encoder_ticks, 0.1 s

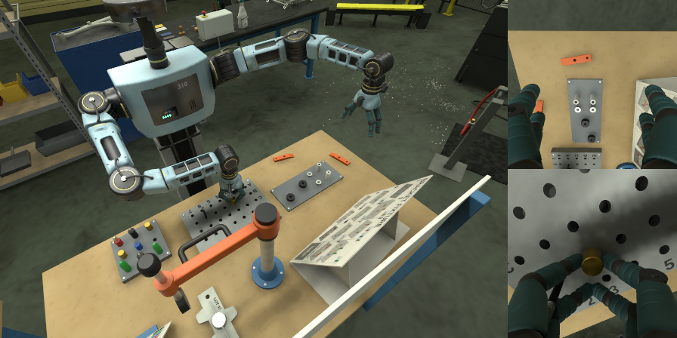R joints 65 9 -89 93 -113 89 24, 372 49 46, -3 -1 -100, -50 -87 2, 15, tips 19 -16 130, 19 16 131, -19 5 127, -19 -5 127. L joints 121 64 -125 59 -76 91 -9, 495 551 250, 0 0 -100, 100 0 0, 112, tips 19 66 131, 19 -66 131, -19 -66 131, -19 66 131. Torso joints 762. Base. Camera 939 -170 862, -58 33 -74, 54 84 -5
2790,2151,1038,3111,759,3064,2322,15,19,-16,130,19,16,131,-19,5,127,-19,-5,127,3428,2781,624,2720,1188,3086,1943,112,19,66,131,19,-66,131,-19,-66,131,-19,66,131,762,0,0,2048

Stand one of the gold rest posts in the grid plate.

2795,2152,1044,3118,767,3073,2325,1,19,-13,129,19,10,128,-19,2,125,-19,-2,125,3428,2780,625,2719,1189,3086,1943,112,19,66,131,19,-66,131,-19,-66,131,-19,66,131,762,0,0,2048
